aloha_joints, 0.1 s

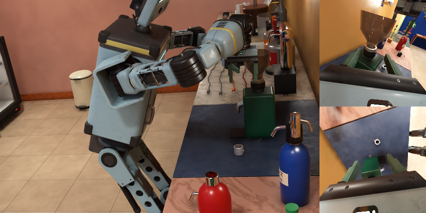R joints 126 37 -86 97 106 -102 154, 481 -182 325, -1 0 -100, -100 4 1, 80. L joints 93 60 -84 125 46 -7 33, 488 79 277, 48 -87 -14, -87 -49 1, 70. Torso joints 460. Base. Camera 514 -1745 889, -21 90 -38, 98 17 -13
[1.621, 1.040, -1.463, 2.177, 0.804, -0.124, 0.575, 0.64, 2.208, 0.654, -1.502, 1.690, 1.843, -1.788, 2.682, 0.73, 0.460, 0.000, 0.000, 0.000]

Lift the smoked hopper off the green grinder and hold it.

[1.611, 1.039, -1.453, 2.176, 0.798, -0.126, 0.577, 0.64, 2.207, 0.653, -1.502, 1.689, 1.843, -1.787, 2.681, 0.73, 0.460, 0.000, 0.000, 0.000]
